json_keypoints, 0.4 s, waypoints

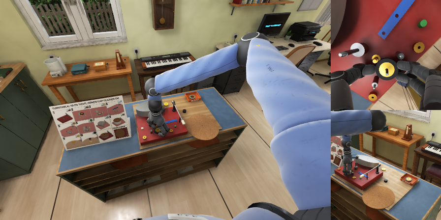R 667 -22 925, 0 -1 -100, -71 -71 0, 46, tips 0 -35 158, 15 35 160, -15 34 160. Base. Head -7 46. Camera 138 -14 1674, 69 -8 -72, -12 -99 0
{"arm": {"points": [666.6, -20.6, 1044.6, 690.3, 2.0, 924.5, 643.4, -45.0, 924.7], "thumb": [0.0, -34.8, 158.3], "index": [15.2, 34.6, 160.1], "middle": [-15.2, 33.7, 160.0]}, "base": [0.0, 0.0, 0.000], "head": [-0.118, 0.799]}

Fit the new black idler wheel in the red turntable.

{"arm": {"points": [667.0, -20.7, 1042.1, 689.5, 1.0, 922.0, 644.5, -43.6, 922.2], "thumb": [0.0, -33.7, 158.3], "index": [15.2, 33.6, 160.1], "middle": [-15.2, 32.7, 160.0]}}
